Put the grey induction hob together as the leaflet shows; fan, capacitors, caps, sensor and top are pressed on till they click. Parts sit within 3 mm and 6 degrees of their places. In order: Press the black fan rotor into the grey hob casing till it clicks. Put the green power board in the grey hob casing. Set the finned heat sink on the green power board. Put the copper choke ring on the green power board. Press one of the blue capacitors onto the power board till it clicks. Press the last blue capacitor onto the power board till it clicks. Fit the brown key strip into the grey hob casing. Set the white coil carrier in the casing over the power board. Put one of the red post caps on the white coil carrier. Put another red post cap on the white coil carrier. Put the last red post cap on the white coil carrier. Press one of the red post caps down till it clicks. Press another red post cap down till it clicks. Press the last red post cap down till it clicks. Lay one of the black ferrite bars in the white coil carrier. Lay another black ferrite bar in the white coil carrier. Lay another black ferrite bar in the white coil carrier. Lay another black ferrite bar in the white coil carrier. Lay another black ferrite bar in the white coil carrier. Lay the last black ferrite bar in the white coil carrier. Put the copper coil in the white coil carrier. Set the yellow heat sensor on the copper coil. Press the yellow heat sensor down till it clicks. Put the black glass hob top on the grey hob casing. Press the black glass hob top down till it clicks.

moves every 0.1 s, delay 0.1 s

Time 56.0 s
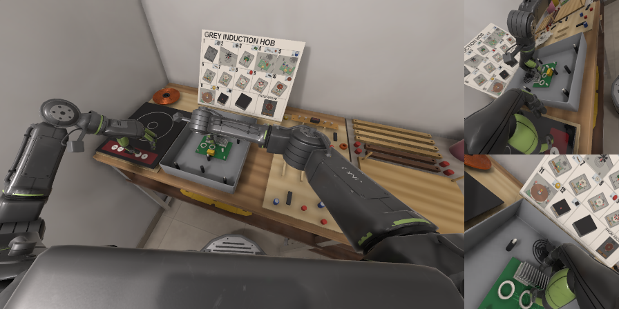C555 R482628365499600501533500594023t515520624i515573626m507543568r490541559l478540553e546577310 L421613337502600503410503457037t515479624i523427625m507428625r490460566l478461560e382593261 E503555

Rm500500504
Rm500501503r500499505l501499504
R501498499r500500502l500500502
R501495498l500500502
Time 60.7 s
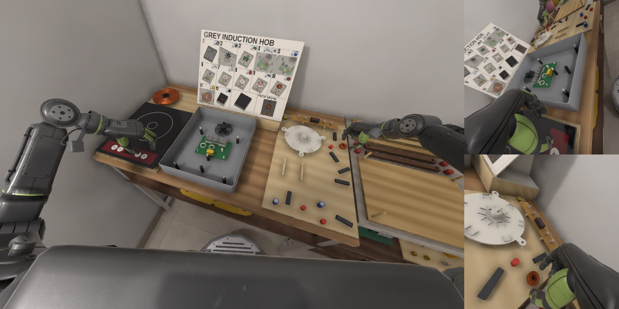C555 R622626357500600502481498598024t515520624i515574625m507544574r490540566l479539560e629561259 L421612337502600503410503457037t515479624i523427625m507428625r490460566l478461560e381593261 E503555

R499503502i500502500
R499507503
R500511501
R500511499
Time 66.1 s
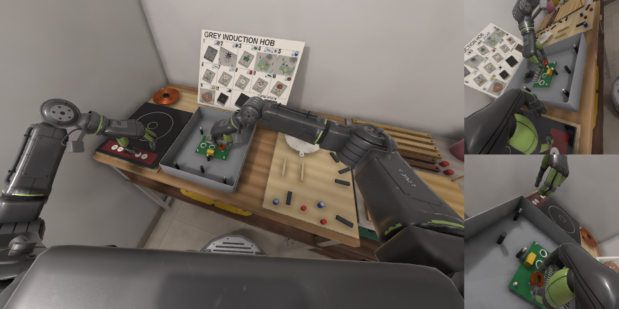C555 R489623351498600501405498530013t516526624i516563625m507545563r490543556l478542551e579574307 L421613337502600503410503457037t515479624i523427625m507428625r490460566l478461560e382593261 E503555

hold
hold
hold
R503498499
hold
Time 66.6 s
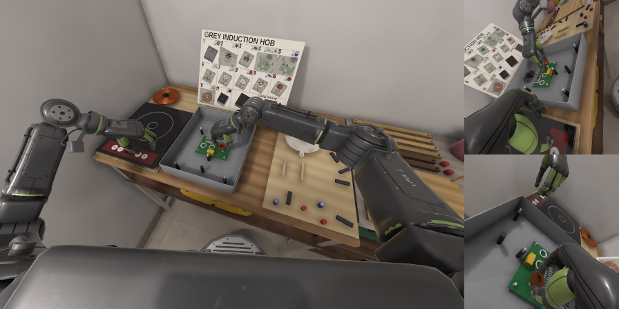C555 R489623351498600501405498530013t516526624i516563625m507545563r490543556l478542551e579574307 L421613337502600503410503457037t515479624i523427625m507428625r490460566l478461560e382593261 E503555

hold
hold
hold
R501500500499500500500
R501500501
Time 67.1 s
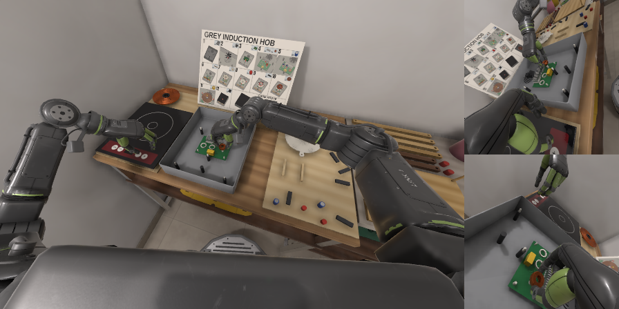C555 R489623351498600501405498530013t516526624i516563625m507545563r490543556l478542551e579574307 L421613337502600503410503457037t515479624i523427625m507428625r490460566l478461560e382593261 E503555

R501500502499500500500
R501501501499500500500
R500503500
R500504499
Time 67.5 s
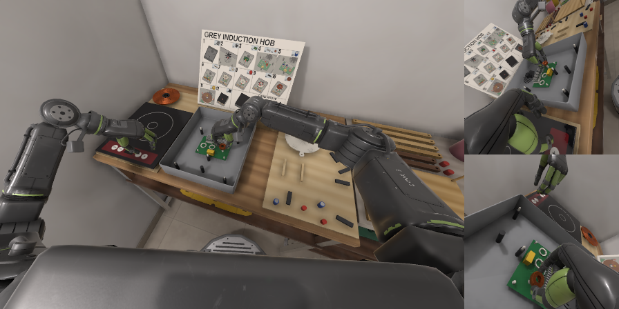C555 R489624352499600499405499530013t516526624i516563625m507545563r490543556l478542551e578574307 L421613337502600503410503457037t515479624i523427625m507428625r490460566l478461560e382593261 E503555

R501504499t504522493i502481493
R501503499
R501503499
R501504499
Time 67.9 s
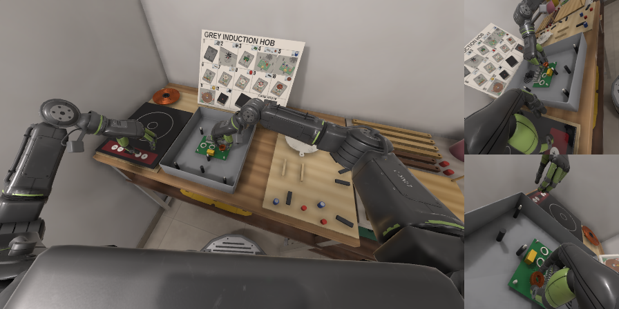C555 R489626352498600499405499530013t517526624i515564625m507545563r490543556l478542551e578575307 L421613337502600503410503457037t515479624i523427625m507428625r490460566l478461560e382593261 E503555

R501504499
R501504498
R501503498t501521494
R501503499
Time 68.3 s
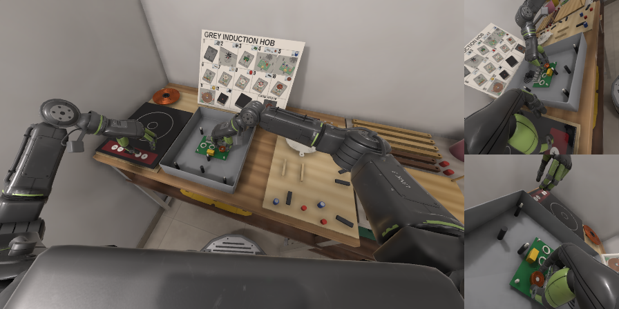C555 R489628352498600499405499530013t518526624i515564625m507545563r490543556l478542551e578576307 L421613337502600503410503457037t515479624i523427625m507428625r490460566l478461560e382593261 E503555

R501502500
R501501499
R501501499
R501502499
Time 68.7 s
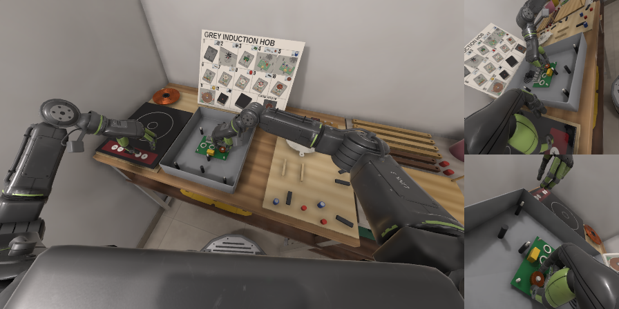C555 R489630352498600499405499530013t517526624i515564625m507545563r490543556l478542551e577577307 L421613337502600503410503457037t515479624i523427625m507428625r490460566l478461560e382593261 E503555

R501502499
R501503499
R501499499
hold
hold
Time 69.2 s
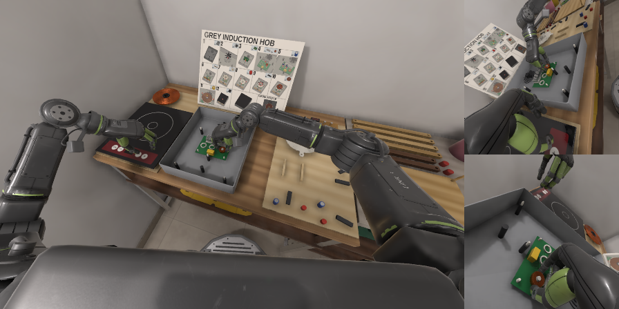C555 R489630352499600499405499530013t517526624i515564625m507545563r490543556l478542551e577577307 L421613337502600503410503457037t515479624i523427625m507428625r490460566l478461560e382593261 E503555

hold
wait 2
Rt500520494i503481494
Rt500510498i501491498
Rt500499500i500501500
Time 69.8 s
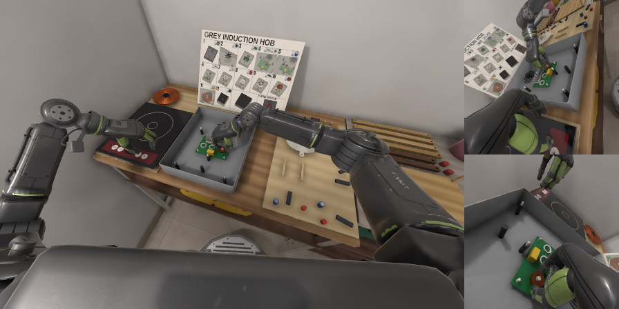C555 R489630352498600499405499530013t517526624i515564625m507545563r490543556l478542551e577577307 L421613337502600503410503457037t515479624i523427625m507428625r490460566l478461560e382593261 E503555

Rt501497500i500502500
Rt501496500i500504500
Rt500494500i500507500m500499503r500498502l500499502
Rt499496500i500508500m500499506r500499504l500499503
